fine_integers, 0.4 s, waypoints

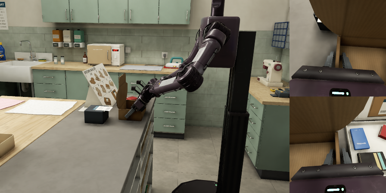R 536 -60 26, 67 -5 -74, 0 -100 7, 26. L 533 151 32, 67 3 -74, 1 -100 -4, 26. Base. Camera 253 1525 517, 13 -96 -26, -99 -14 2
53603,-5957,2560,28767,403,11033,2629,53291,15062,3225,-28971,136,-11092,2629,0,0,0

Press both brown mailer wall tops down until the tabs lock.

53656,-6097,1567,28574,481,11024,2629,53463,15049,3105,-28986,138,-11062,2629,0,3,5
